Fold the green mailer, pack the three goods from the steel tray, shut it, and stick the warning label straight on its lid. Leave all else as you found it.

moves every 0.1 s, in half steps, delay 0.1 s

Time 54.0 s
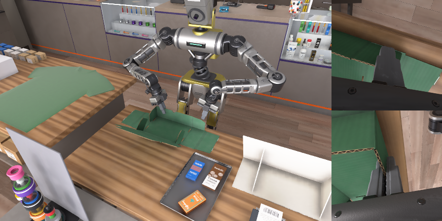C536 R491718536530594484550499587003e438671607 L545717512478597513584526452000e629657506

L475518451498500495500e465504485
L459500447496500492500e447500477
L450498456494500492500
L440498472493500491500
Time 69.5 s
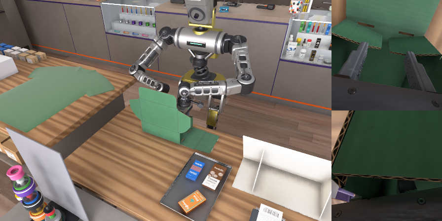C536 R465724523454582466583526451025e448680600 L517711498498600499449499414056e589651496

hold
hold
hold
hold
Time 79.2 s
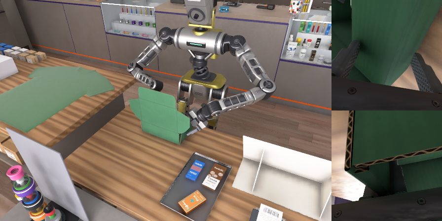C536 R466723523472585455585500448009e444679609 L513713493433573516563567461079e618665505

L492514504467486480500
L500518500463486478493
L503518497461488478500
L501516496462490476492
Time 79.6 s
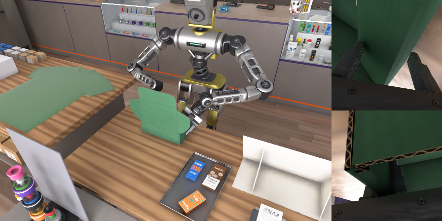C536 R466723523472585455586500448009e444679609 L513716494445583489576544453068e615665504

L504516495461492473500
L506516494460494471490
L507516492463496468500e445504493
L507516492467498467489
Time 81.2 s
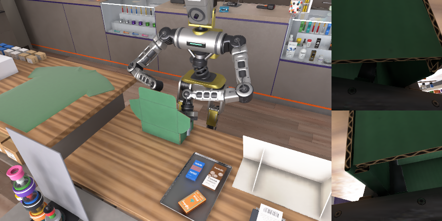C536 R466723522473585454586500448009e444679609 L518724490490581443583475450025e593668503

L503534499
hold
hold
hold
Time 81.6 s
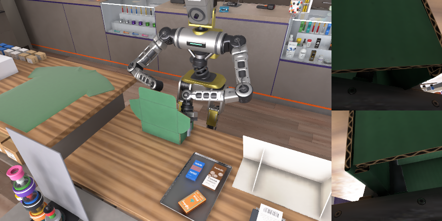C536 R466723522473585454586500448009e444679609 L519725490491583445582475449028e592668503

hold
L501526496496500501503
hold
hold
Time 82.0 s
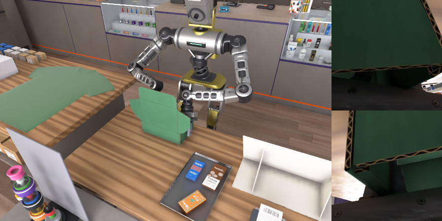C536 R466723522473585454586500448009e444679609 L519725490491583445582474449031e592668503

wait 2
L501508498e500500500
L500496500e499494497
L497498501
L497506501497500503494
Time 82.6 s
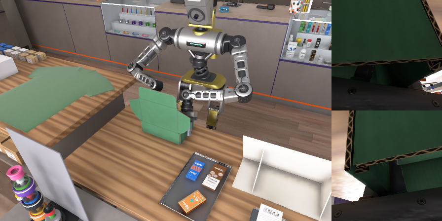C536 R466723522473585454586500448009e444679609 L519724491491582444582474449031e592667502

L500512500
L501516498
hold
L502518501500500500496
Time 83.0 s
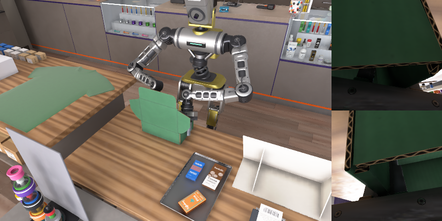C536 R466723522473585454586500448009e444679609 L519724490491582443583474450027e592667503

L502520501
L499524502
L499528502
L497532501
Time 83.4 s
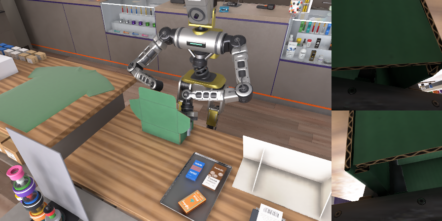C536 R466723522473585454586500448009e444679609 L519724490491582443583474450025e592668503

hold
L497530501500502500505
hold
L500528500
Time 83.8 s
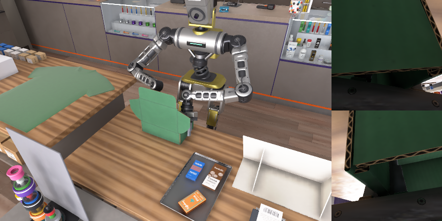C536 R466723522473585454586500448009e444679609 L519725491491583444582475449031e592668503

hold
hold
hold
L501524498496500501512
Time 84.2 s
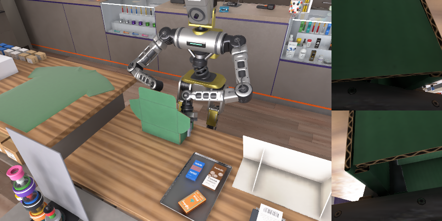C536 R466723522473585454586500448009e444679609 L519725491491583445582475449031e592668503

hold
hold
hold
L501496503501498509500
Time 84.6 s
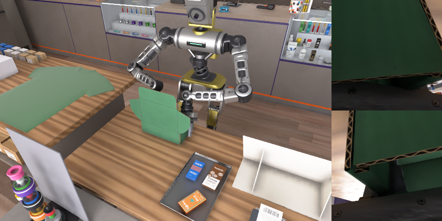C536 R466723522473585454586500448009e444679609 L519725491491583444582474449043e592668503

L506446513508498520500
R499508502 L508396518510500527500e552462480
R499500502 L508374520513500528500e552452478
R499496502502502501500 L531400509518496521500e564458487
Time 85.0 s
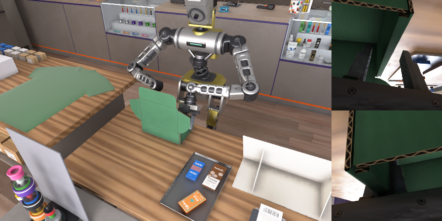C536 R466723523473585455586500448009e444679609 L520707494478585452585492448043e601662500

L575446493523490508500e587462499
R504498495500500500500 L607484479527486497500
R512498490500498500500 L620502473529484491500
R517500487500496500500 L623512472529484489537
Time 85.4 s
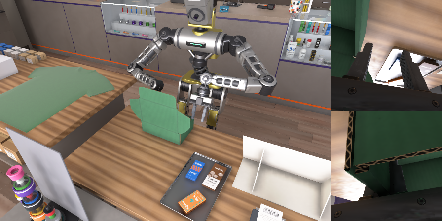C536 R467723522473585455586500448009e444679607 L541701491482592466590502456043e623654502

R517500487 L623514472529482489500
R519500488498498499500 L623514470527482489500
R520500486500496500500 L623514470527484489500
R515502488 L623514470528484487500
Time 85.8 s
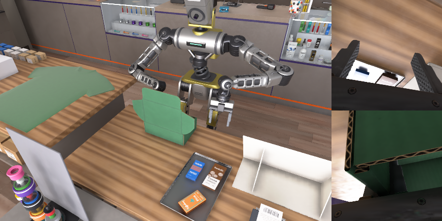C536 R472723519473585455587501450009e446681604 L568703485493599485595502469080e642646511

L623516472528482487500
L595510479522486491500
L546504491
L510502497
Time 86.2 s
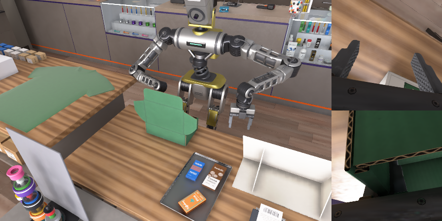C536 R472723518474585454587501451009e447681603 L587705480499600500597501478080e649641516

R500500500
hold
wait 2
R501500503
hold
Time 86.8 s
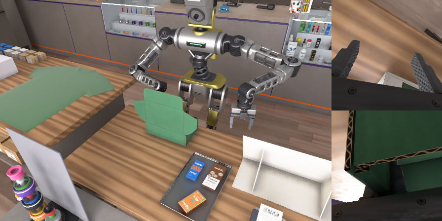C536 R472723518474585454587501451009e447681603 L587706480500600500597500478080e649641516

R499500502
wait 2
B501500499
B508500491
B522500477
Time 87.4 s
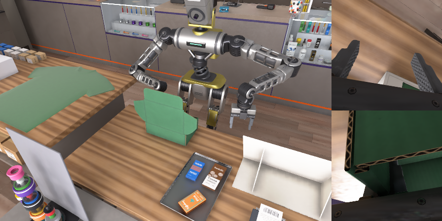C536 R472723519473585455587501451009e446681603 L586706480499600500597500477080e648641514

B537499461
R496502499 L495504496 B549498448
B555497440
B557497439
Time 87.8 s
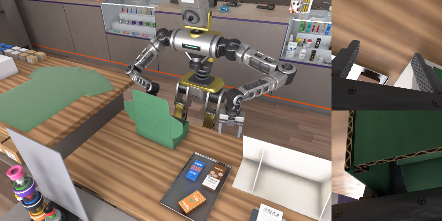C536 R452723516468585458580501440009e436681603 L561706462499600500594501465080e623641485

B553497443
R500500500 B545497452
B533498464
B517500480
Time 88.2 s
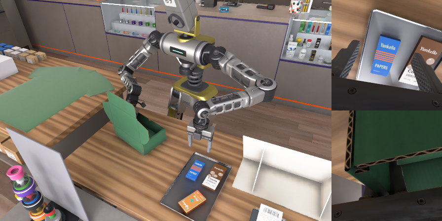C536 R426723515462585464569500428009e426681604 L525706445500600500587500450080e592641460

L504498501
R504498499
L504498501
hold
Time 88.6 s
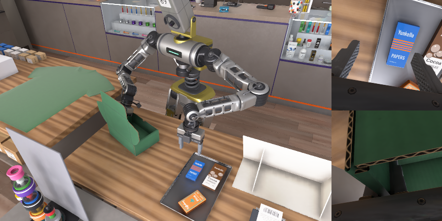C536 R424723516461585465568501426009e426681604 L521706443499600500586500449080e591641459

hold
hold
R500504500 L513536477500500500495
R500508500 L523572455500502500500
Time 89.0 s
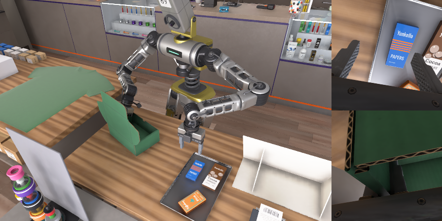C536 R424723515461585465568501426009e426681604 L521706443499600500586501448080e591642459

R500508500 L524582451500502500495
R500506500500500500518 L520574463
L512562479
R502496501 L503548491498500499495
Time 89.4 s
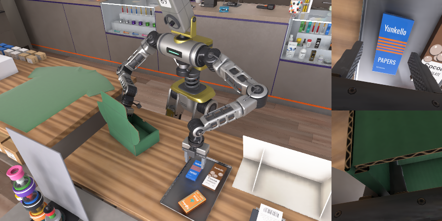C536 R423724515461585464568500426027e426681604 L526723434500600500585500448069e590646459

R508454507 L501526498
R512414513 L500508500500500500495
R515396516
R512400521503500499500 L500498500500500500495
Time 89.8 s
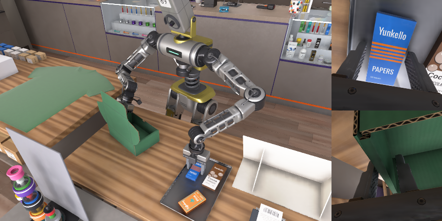C536 R425712517461585464568500426027e423678603 L526728433500600500585500448059e589647459

R496428547509500493500e473466516
R477460577516500485500 L500500500499500502495
R462482595518500479500
R462492593518500479500 L500500500500500500495
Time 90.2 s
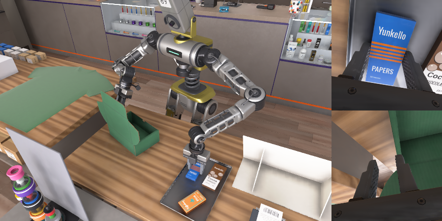C536 R423698529468590471568501427027e418671613 L526728433499600500585501448049e589647459

R476498560513500488500
R493500521 L500500500500500500495
hold
hold
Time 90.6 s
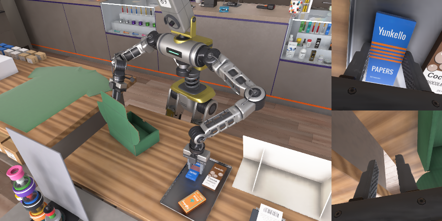C536 R419698540475594477568501427027e418668619 L526728433499600500585501448048e589647459

hold
hold
L495446502
L487398508500502500500
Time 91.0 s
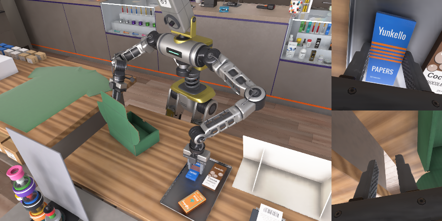C536 R419698540475594477568501427027e418668619 L526727433500600500585500448048e590646459

L454398526500512500500
L422426546501524498500
L402444558501530498500e431514473
L399452563500528500500e418518475
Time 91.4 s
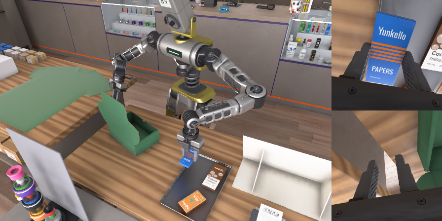C536 R419698540475594478568501427027e418668619 L514707440500600500578500438048e582646455

L398464570500522500500e412522479
L401474575500516500500
L403484580500510500500
L406492585
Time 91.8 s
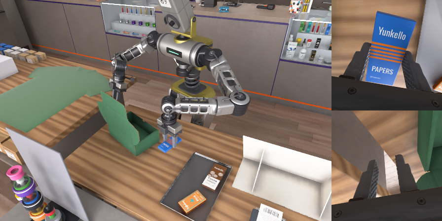C536 R419698540475594478568501427027e418668619 L492700456500600499568500427048e561651452

L407498588
L409500588
L408500590e391510525
L408500590
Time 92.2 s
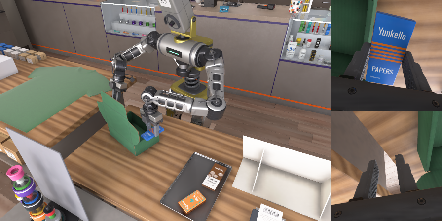C536 R419698540475594478568501427027e418668619 L472700475500600500567500426048e537655456

L409500588
L409502588
L409506588
L417518583
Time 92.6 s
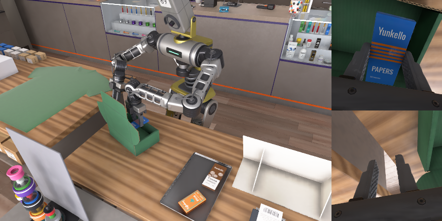C536 R419698540475594478568501427027e418668619 L452700494500600500568500426048e514656467

L444558556
L471598528e483534534
L491606507
L498590499
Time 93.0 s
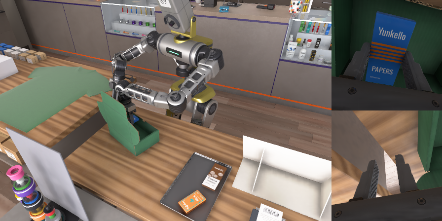C536 R419698540475594478568501427027e418668619 L441714505500600499568499426048e507662477

L501568498
L501546498
L501524498
hold
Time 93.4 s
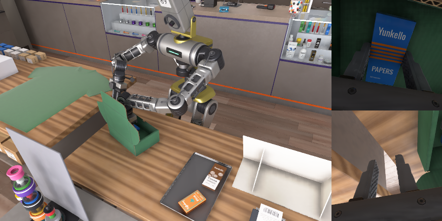C536 R419698540475594477568501427027e418668619 L441727505500600500568500426048e508666479

hold
L500500500
L500500500500500500512
hold
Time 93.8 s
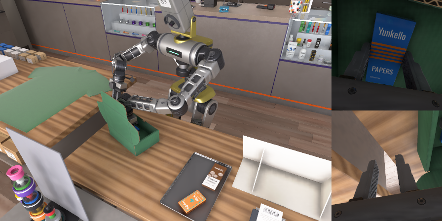C536 R419698540475594477568501427027e418668619 L441728505500600500567500426060e508666479

L500500500
hold
L500490500
L502442501
L504392499
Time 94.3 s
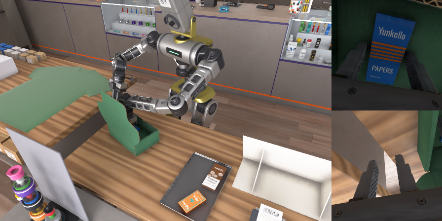C536 R419698540475594478568501427027e418668619 L441726505500600500567500426060e508665478

L517374489e505446463
L535386474499502502500
L561428443497504503500
R500500500 L585472416496504505500
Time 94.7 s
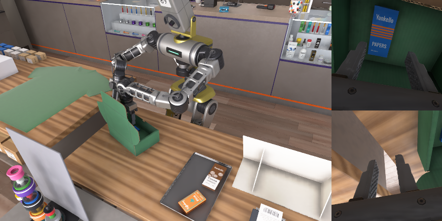C536 R419698540475594477568501427027e418667619 L446701501497600499567501425060e514656468

L597496403495504507500
L599502402494506506500
L599502402494506506500e630484451
L599502402494506504500
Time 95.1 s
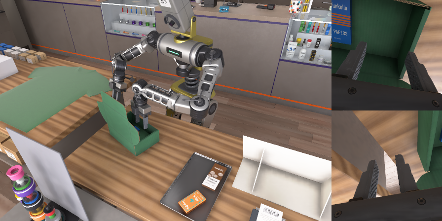C536 R419698540475594477568501427027e418668619 L467699481492600495564501423060e541654455

L599502402496506505500
L598502404495506507500
L595502400494506506500
L588504396494506506500
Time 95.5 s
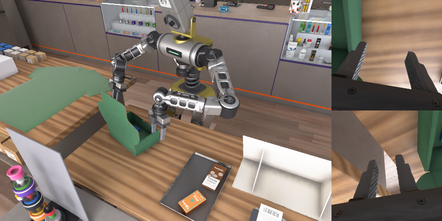C536 R419698540475594477568501427027e418668619 L488700459486599491560501420060e570649453

L580510391496504505500
L573516386497502503520
L568520382497502503500
L563520378494504504500
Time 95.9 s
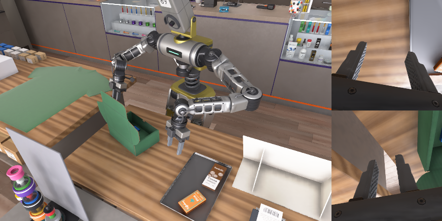C536 R419698540475594477568501427027e418668619 L505702435483598489558501418077e586643457

L563520378494504504500
L562520380497504503500e506494502
L560520379497502503500e492500497
L555518388495502502500e481508493
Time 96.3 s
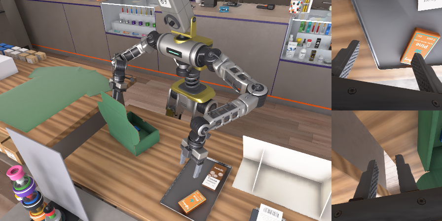C536 R419698540475594477568501427027e418668619 L519707409479597487555501417080e588643457

L535512432497502503500
L511504476
hold
hold
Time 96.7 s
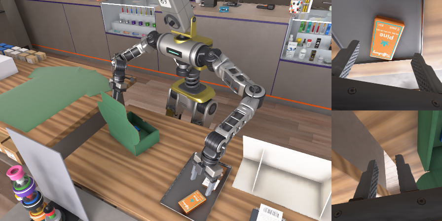C536 R419698540475594477568501427027e418668619 L526709396477596486555501416080e586644457

hold
hold
L488534493
L478566486
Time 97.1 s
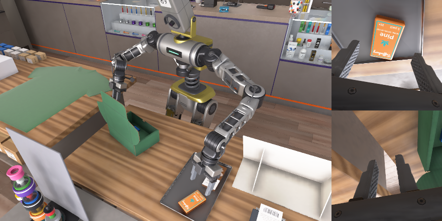C536 R419698540475594477568501427027e418668619 L525709396477596486555500416080e585645456

L478572486
L487558489
L493546495498502499500
L498538499
